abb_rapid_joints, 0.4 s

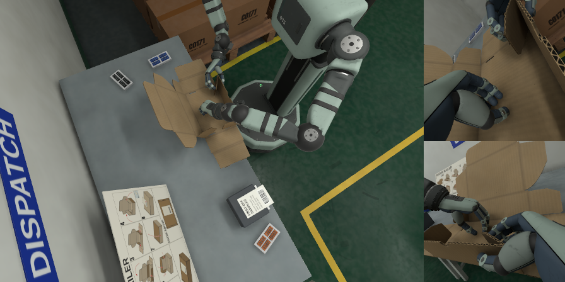R joints 74 42 38 119 -51 21 -46, 396 -15 50, 4 94 -34, 100 -4 -1, 27, tips 12 20 103, 18 59 105, 3 61 105, -10 59 102. L joints 71 42 93 99 45 5 -109, 479 73 15, 2 -3 -100, -38 92 -3, 14, tips 13 -28 103, 18 -56 106, 4 -54 105, -10 -55 102. Torso joints 721. Base. Camera 691 459 977, -16 -26 -95, -89 45 3
T_ROB_R: MoveAbsJ [73.9,41.7,38.0,119.3,-51.3,20.9,-46.5], vmax, fine, tool0;
T_ROB_R: g_MoveTo 27.3;
T_ROB_R: Set_thumb [12.4,20.4,103.2];
T_ROB_R: Set_index [17.7,59.3,104.7];
T_ROB_R: Set_middle [3.4,61.4,104.6];
T_ROB_R: Set_ring [-10.3,59.4,102.5];
T_ROB_L: MoveAbsJ [71.0,41.9,93.4,99.0,44.6,4.9,-108.9], vmax, fine, tool0;
T_ROB_L: g_MoveTo 14.3;
T_ROB_L: Set_thumb [13.2,-28.3,103.4];
T_ROB_L: Set_index [18.0,-56.1,105.7];
T_ROB_L: Set_middle [3.6,-54.2,104.8];
T_ROB_L: Set_ring [-10.4,-55.3,101.7];
Set_torso [721.1];
Set_base [0.0,0.0,0.0];

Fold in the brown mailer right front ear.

T_ROB_R: MoveAbsJ [72.5,40.4,38.5,118.9,-52.3,21.8,-47.4], vmax, fine, tool0;
T_ROB_R: g_MoveTo 4.7;
T_ROB_R: Set_thumb [13.7,35.0,100.7];
T_ROB_R: Set_index [16.8,48.4,103.0];
T_ROB_R: Set_middle [3.4,53.4,104.1];
T_ROB_R: Set_ring [-10.3,53.8,102.5];
T_ROB_L: MoveAbsJ [70.4,41.7,92.5,97.9,44.9,5.2,-109.6], vmax, fine, tool0;
T_ROB_L: g_MoveTo 20.4;
T_ROB_L: Set_thumb [12.1,-21.4,105.5];
T_ROB_L: Set_index [17.7,-53.7,105.4];
T_ROB_L: Set_middle [3.6,-54.6,104.9];
T_ROB_L: Set_ring [-10.4,-55.8,101.7];
Set_base [0.0,0.1,0.0];
